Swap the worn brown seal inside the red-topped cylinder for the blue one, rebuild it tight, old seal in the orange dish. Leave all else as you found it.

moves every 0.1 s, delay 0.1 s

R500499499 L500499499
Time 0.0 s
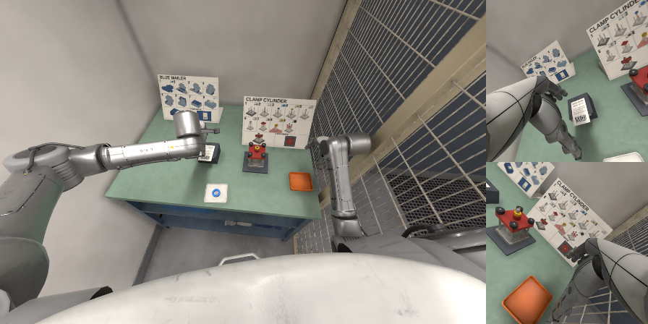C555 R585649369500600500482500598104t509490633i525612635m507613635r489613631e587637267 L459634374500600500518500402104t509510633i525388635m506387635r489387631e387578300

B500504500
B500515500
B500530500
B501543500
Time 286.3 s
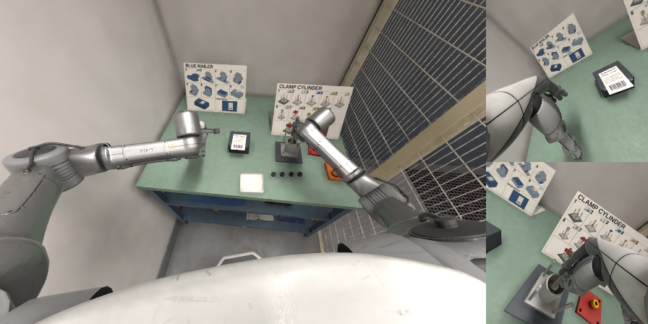C555 R569648403491599504507497600000t517541634i526559636m506554634r489547560e610615297 L459633374500600500518500402104t509510633i525388635m506387635r489387631e387578300

Rt494512496
Rt494512495
Rt494512495
Rt494512496
Rt494512496
Rt494512496
R500501498t494512496
R500500498t494512496
R499498498t494512496
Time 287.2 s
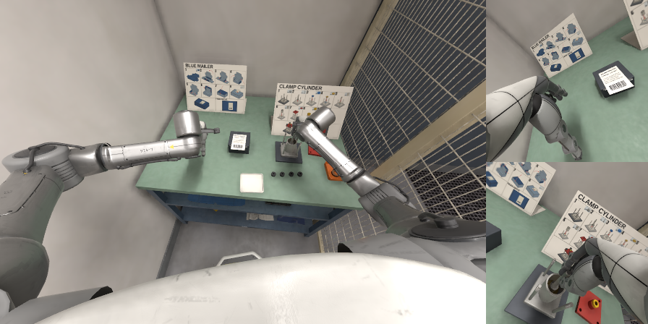C555 R569648403491600503507497600000t517541634i526559636m506554634r489547560e610614297 L459633374500600500518500402104t509510633i525388635m506387635r489387631e387578300

R499497498t494512496
R500496499t495512496
R500496499t495512496
Rt495512496
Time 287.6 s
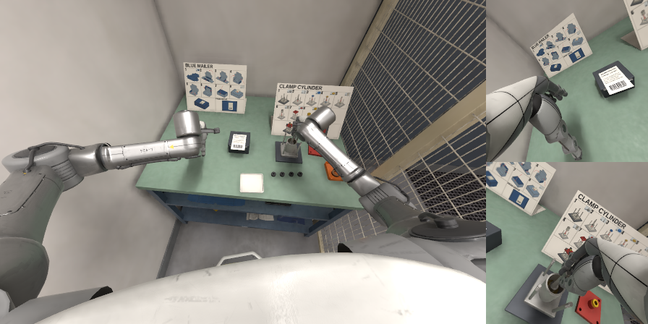C555 R569647403491600503507498600000t517541634i526559636m506554634r489547560e610614296 L459633374500600500518500402104t509510633i525388635m506387635r489387631e387578300

Rt495512496
R499497499500500499500t495512495
Rt495512495
R499498499500500499500t495512496m500501501
R499499498t495512496
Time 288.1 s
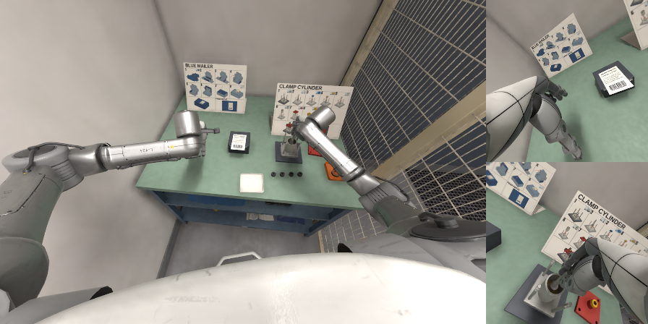C555 R569647403492600503507498600000t517541634i526559636m506555634r489547560e610614297 L459633374500600500518500402104t509510633i525388635m506387635r489387631e387578300

R499500498t495512496
R499501498t495512496i497487495
Rt495512496
R500502499t495512495
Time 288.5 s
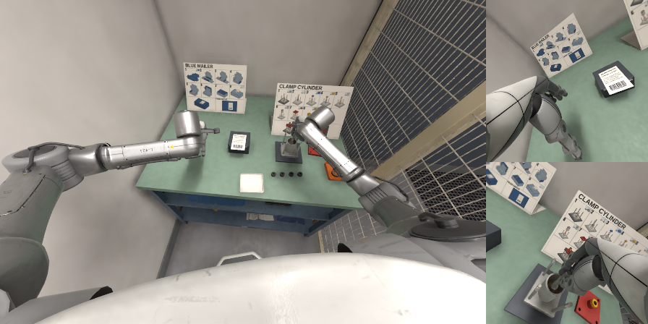C555 R568648403492600503507498600000t517541634i526559636m506554634r489547560e610614297 L459633374500600500518500402104t509510633i525388635m506387635r489387631e387578300

Rt495512495
Rt495512495
R499502498t495511496
Rt495511496
Rt495511496
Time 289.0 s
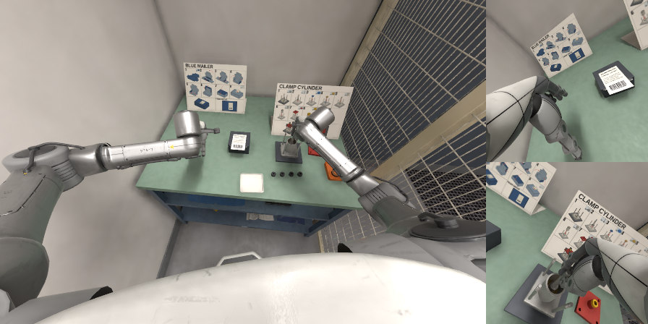C555 R568648403492600503507497600000t517541633i527559636m506554635r489547560e610614297 L459633374500600500518500402104t509510633i525388635m506387635r489387631e387578300

Rt495511496
Rt495511496
Rt495511496
Rt495511496
R500501499t495511496
R500499499t495511496
R500498498t495511496
R500496498t495511496
Rt495511496m501500500
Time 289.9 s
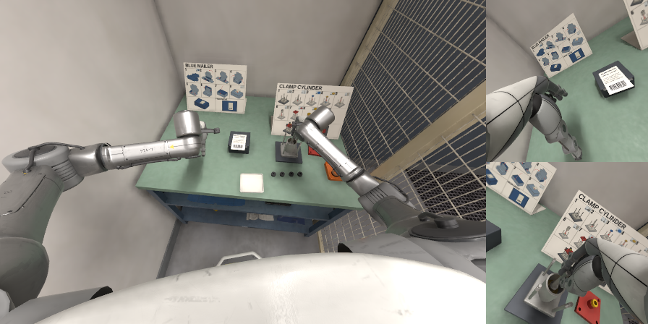C555 R568648402492600503507498600000t517541633i527559636m506555635r489547560e610614297 L459633374500600500518500402104t509510633i525388635m506387635r489387631e387578300

R499496499t495511496
R499496499t495511496
Rt495511496
R499497499500500499500t495511496
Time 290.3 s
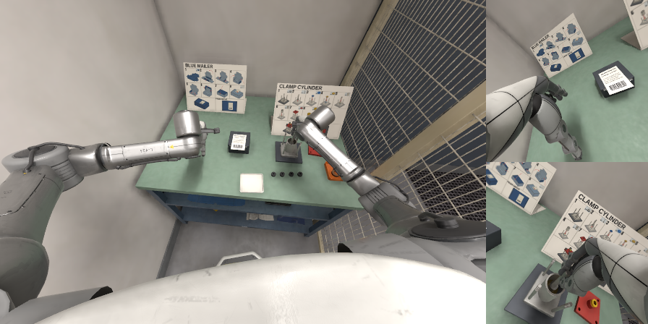C555 R568647402492600503507498600000t517541633i527559636m507555635r489547560e610614297 L459633374500600500518500402104t509510633i525388635m506387635r489387631e387578300

Rt495511496
Rt495511496
Rt495511496
Rt495511496
Rt495511496
Rt495511496
Rt495511496
Rt495511496
Rt495511496
Rt495511496
R500498498501500499500t495511496
Rt495511496
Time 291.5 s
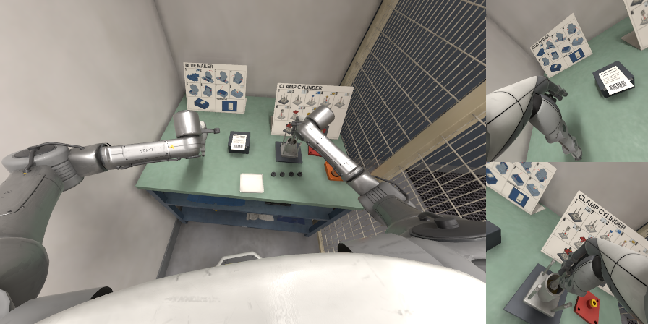C555 R568647403493600503507498600000t517541633i527559636m507555635r489547560e610614297 L459633374500600500518500402104t509510633i525388635m506387635r489387631e387578300

R499498498500500499500t495511496
R499497499500500499500t495511496
R499497499t495511496
R499497499501500499500t495511496
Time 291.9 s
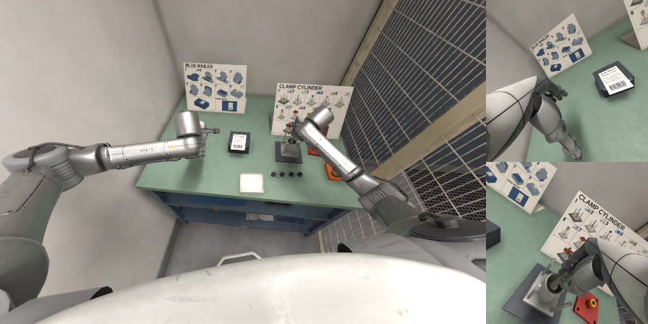C555 R569647402495600503507497600000t517541633i527559636m507555635r489547560e610614297 L459633374500600500518500402104t509510633i525388635m506387635r489387631e387578300

Rt495511496
R500498498t495511497
Rt495511497
Rt495511496
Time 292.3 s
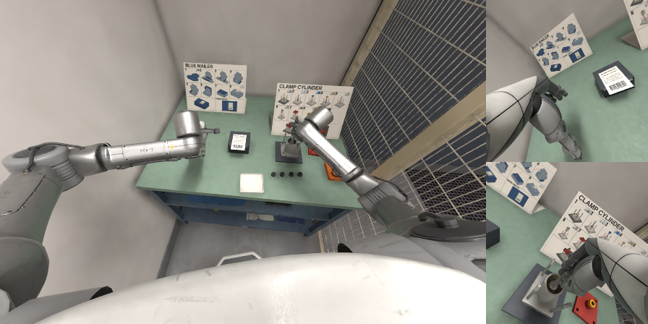C555 R569647402495600504507496600000t517541634i527559636m507555635r489547560e610614297 L459633374500600500518500402104t509510633i525388635m506387635r489387631e387578300

Rt495511496
Rt495511496
Rt495511496
R499498499t495511496
R499499499t495511496
R499500499t495511496
Rt495511496
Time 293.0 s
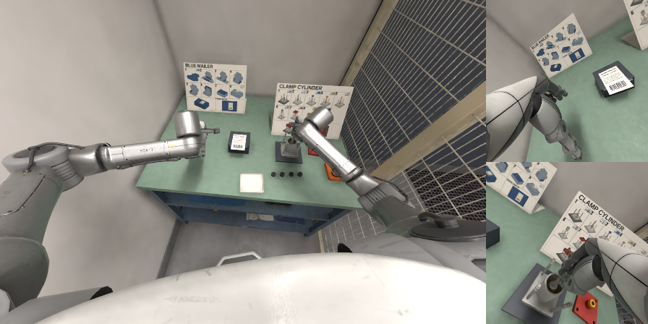C555 R569647403495600504507496600000t517541634i527559636m507555635r489547560e609614297 L459633374500600500518500402104t509510633i525388635m506387635r489387631e387578300

R500500498t495511496
R500500498t495511496
R500500499t495511496
Rt495511496
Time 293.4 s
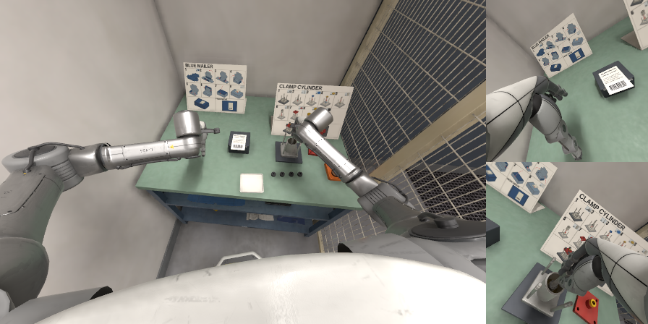C555 R569648402495600504507496600000t517541634i527559636m507555635r489547560e609615297 L459633374500600500518500402104t509510633i525388635m506387635r489387631e387578300

R499498499t495511496
Rt495511496
Rt495511496
Rt495511496
Rt495511496
Rt495511496
Rt495511496
R500499498t497506498i497493498
Rt500501500i500499500
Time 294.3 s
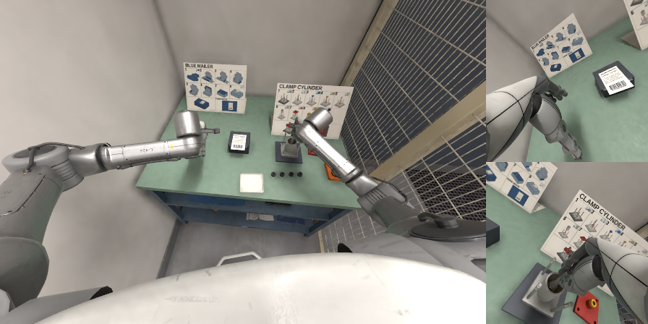C555 R569649403495600504507496600000t517541634i527559636m507555635r489547560e609615297 L459633374500600500518500402104t509510633i525388635m506387635r489387631e387578300

Rt500499500i500501500m500501500
hold
Rt500499500i499500499m500502500
Rt500499500i500500499
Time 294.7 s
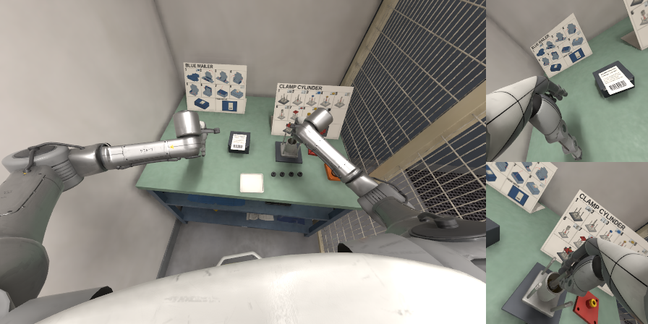C555 R569649403495600504507496600003t517539634i528562637m507555635r489547560e609615297 L459633374500600500518500402104t509510633i525388635m506387635r489387631e387578300

Rt499496500i500503499m500506500
R499498499t499492500i499509499m500514500r500498505
Rt498489500i499512499m500519500r500497507
R499499499i498508500m500511501r500497507
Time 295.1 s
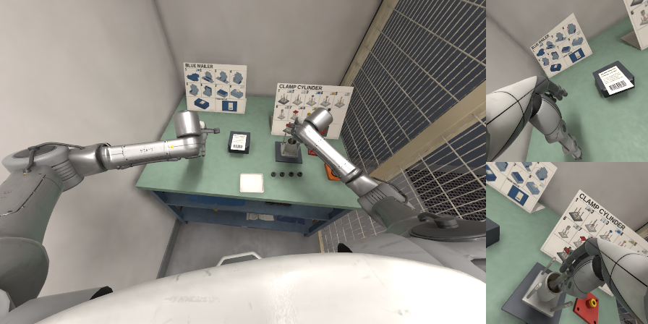C555 R569648403495600504507496600022t515531634i527570635m507570635r489545565e609615297 L459633374500600500518500402104t509510633i525388635m506387635r489387631e387578300

Rt499496500i499503500r500499505
Rt500500501m500499500r500500504
Rt500501500i500499500m500499500
hold
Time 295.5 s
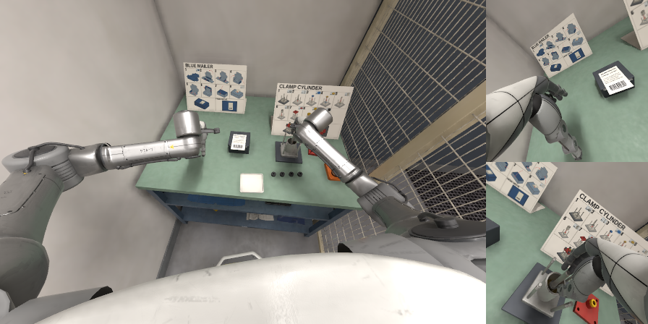C555 R569649403495600504507496600029t515528635i526573635m507573635r489544570e609615297 L459633374500600500518500402104t509510633i525388635m506387635r489387631e387578300

hold
hold
R500491499
R500484499
R499479499
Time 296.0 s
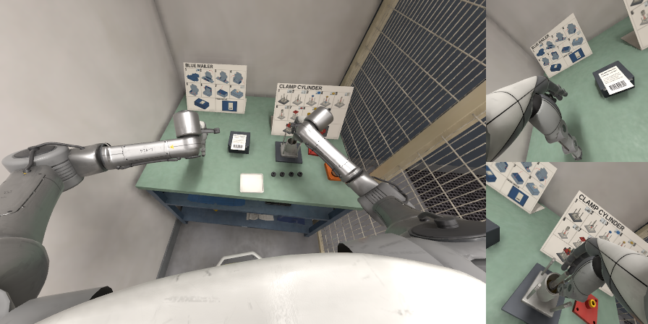C555 R569646403495600504507496600028t515529634i526573635m507573635r489544571e610614297 L459633374500600500518500402104t509510633i525388635m506387635r489387631e387578300

R499478498t500498500i500502500m500502500
R503484499t499496500i500504500m500504500
R509491500
R519499502499500500500
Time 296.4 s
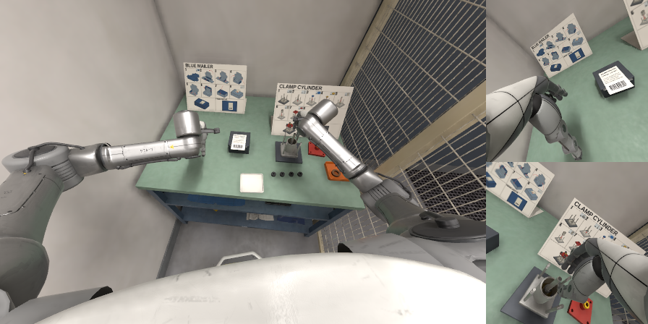C555 R570640403495600504507496600034t515526634i526576635m507576635r489544571e611612299 L459633374500600500518500402104t509510633i525388635m506387635r489387631e387578300

R529504503499500499500e513490498
R537510503
R543515504499500499500
R545519504499499499500
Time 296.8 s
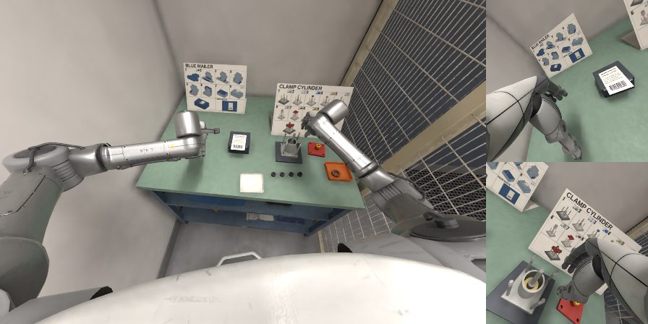C555 R583643405496600503507498600036t514525634i526577635m507577635r489544571e616609297 L459634374500600500518500402104t509510633i525388635m506387635r489387631e387578300

R545520505499499498500
R543525504499500498500
R539528503499500498500
R531529502
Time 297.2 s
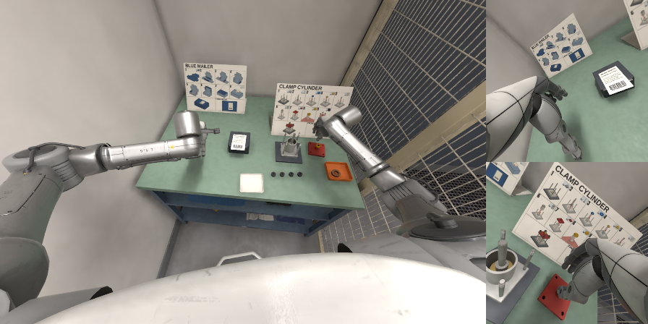C555 R602653407498600500506500600036t514525634i526577635m507577635r489544571e621606295 L458634374500600500518500402104t509510633i525388635m506387635r489387631e387578300

R522528502
R512523500
R504516499500500499500
R500508498
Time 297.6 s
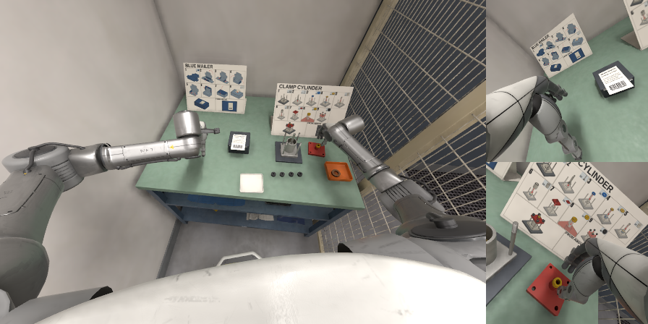C555 R610664408499600500505501600036t514525634i526577635m507577635r489544571e620607295 L458634374500600500518500402104t509510633i525388635m506387635r489387631e387578300

hold
R500499499
hold
hold
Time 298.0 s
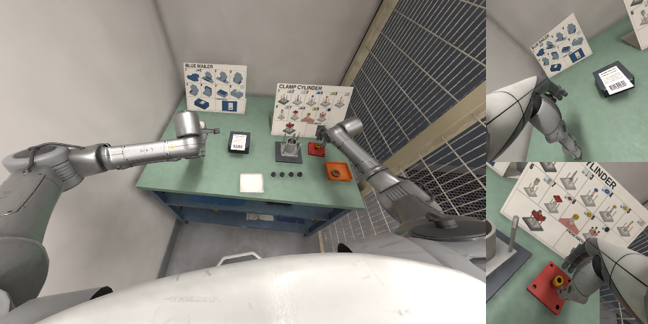C555 R611666409500600499505501600036t514525634i526577635m507577635r489544571e619607295 L458634374500600500518500402104t509510633i525388635m506387635r489387631e387578300

hold
R499505499
R500512500
R501517500
R500519500
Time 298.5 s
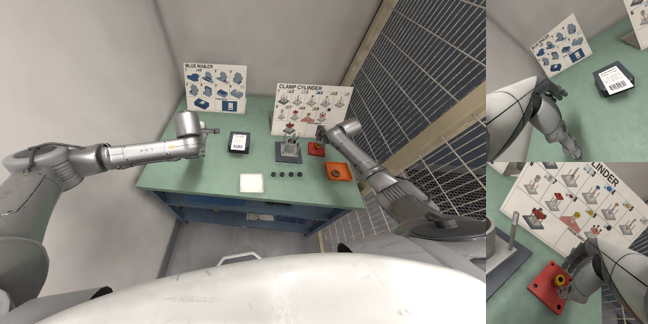C555 R611670409500600499505501600036t514525634i526577635m507577635r489544571e617609296 L458634374500600500518500402104t509510633i525388635m506387635r489387631e387578300

R499518499
R499513499
R499507499
hold
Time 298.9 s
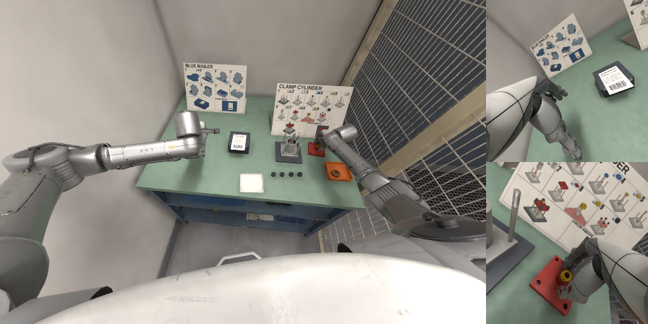C555 R611677409499600499505501600036t514525634i526577635m507577635r489544571e615610297 L458634374500600500518500402104t509510633i525388635m506387635r489387631e387578300

hold
Rt500503500i500499500m500498500
Rt501506500i500496500m500495500
Rt501509500i500492500m500492500
Rt502510500i500490500m500490500
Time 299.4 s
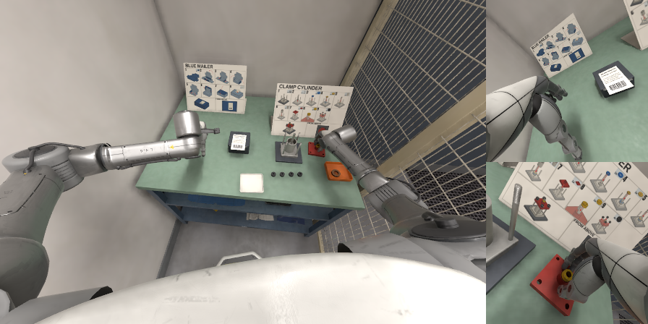C555 R611678409500600499505501600031t515527634i526575635m507575635r489544571e615611297 L458634374500600500518500402104t509510633i525388635m506387635r489387631e387578300

R499498498t501509500i500489500
Rt500501500i499500500m500499500
Rt501511496i498496498m499495497r500500499
Rt502522492i498491496m499490495r500500497
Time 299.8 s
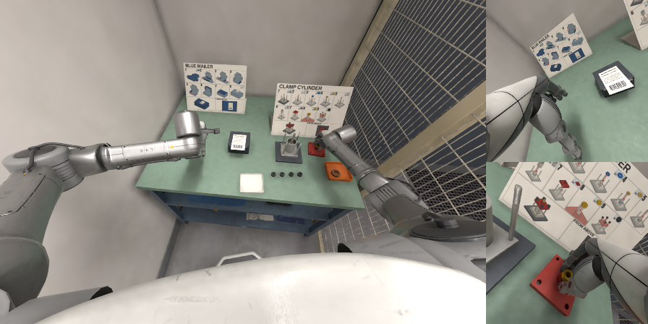C555 R611677409500600500505500600020t515532635i526568636m507569637r489544571e615611297 L458634374500600500518500402104t509510633i525388635m506387635r489387631e387578300

Rt503528489i498486495m499486493
Rt503526490r500500497
Rt503527489i498486495m500486494r500500497
Rt502527489r500500497
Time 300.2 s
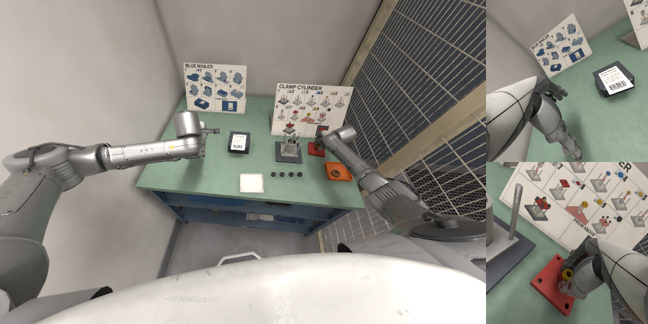C555 R611678409500600499505501600018t516534634i526568635m506568635r489544568e615611297 L458634374500600500518500402104t509510633i525388635m506387635r489387631e387578300

Rt502527489r500500497
Rt502527490r500501497
Rt502527489r500501497
R499497499t502527489r500501497
